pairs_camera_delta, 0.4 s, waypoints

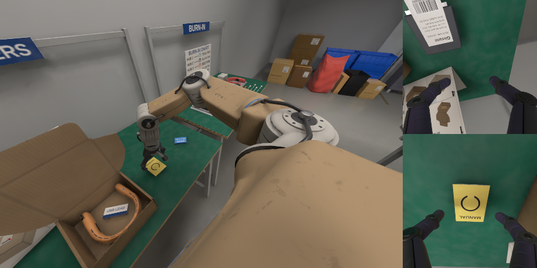R -239 139 683, -20 62 76, -58 55 -60, 89, tips 0 -53 146, 0 52 146. L -588 385 177, -32 60 74, -66 42 -63, 67, tips 0 42 146, 0 -42 147. Base. Head -57 42. Camera 631, 0 -74 -68

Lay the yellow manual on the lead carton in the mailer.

R: position x=-10 y=+28 z=+34 rotation rx=+0.0 ry=-0.2 rz=+0.2 grip=-13 thumb thumb_x=+0 thumb_y=+6 thumb_z=+0 index index_x=+0 index_y=-6 index_z=+0 | L: position x=+0 y=+0 z=+0 grip=+1 thumb thumb_x=+0 thumb_y=+0 thumb_z=-1 index index_x=+0 index_y=+0 index_z=+0 | base forward=+0 left=+0 turn_left=+0.0
